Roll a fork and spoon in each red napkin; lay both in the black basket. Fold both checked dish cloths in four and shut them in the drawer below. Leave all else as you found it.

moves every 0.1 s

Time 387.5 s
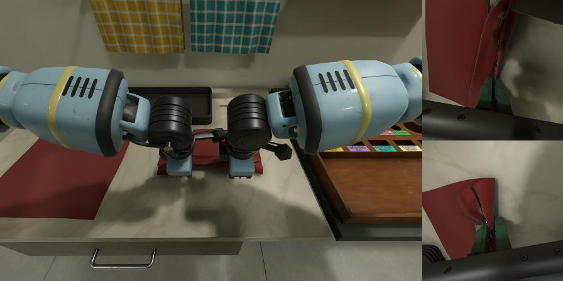C546 R522603327501596529500529404011e592525294 L490603328501595532500532405005e417529294 E500545

hold
hold
hold
hold
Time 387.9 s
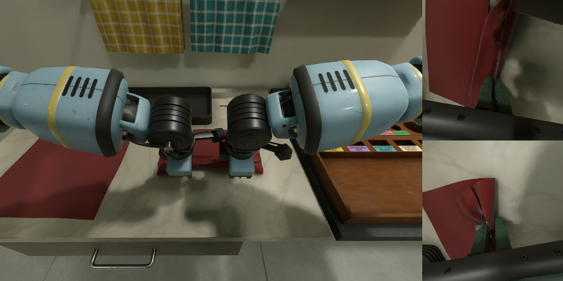C546 R522603327501596529500529404011e592525294 L490603328501595532500532405005e417529294 E500545

hold
hold
hold
hold
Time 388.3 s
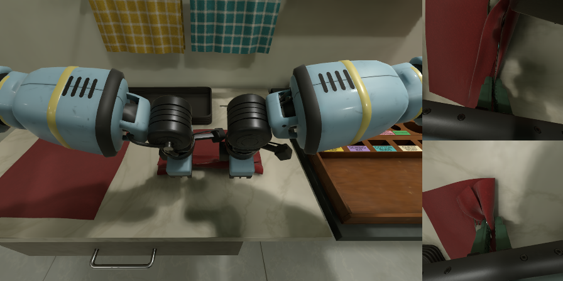C546 R522603327501596529500529404011e592525294 L490603328501595532500532405005e417529294 E500545

hold
hold
hold
hold
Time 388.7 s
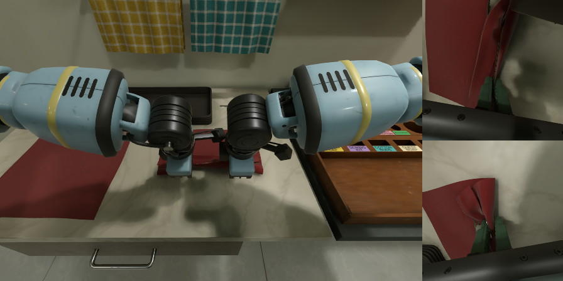C546 R522603327501596529500529404011e592525294 L490603328501595532500532405005e417529294 E500545

hold
hold
hold
hold
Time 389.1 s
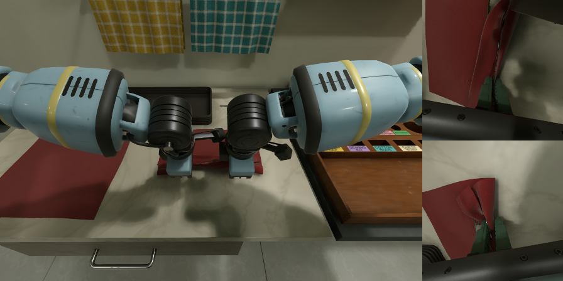C546 R522603327501596529500529404011e592525294 L490603328501595532500532405005e417529294 E500545

hold
hold
hold
hold
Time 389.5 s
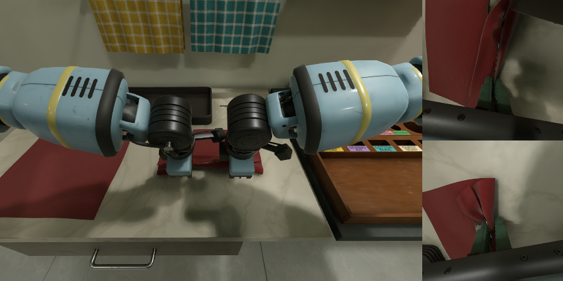C546 R522603327501596529500529404011e592525294 L490603328501595532500532405005e417529294 E500545

hold
hold
hold
hold
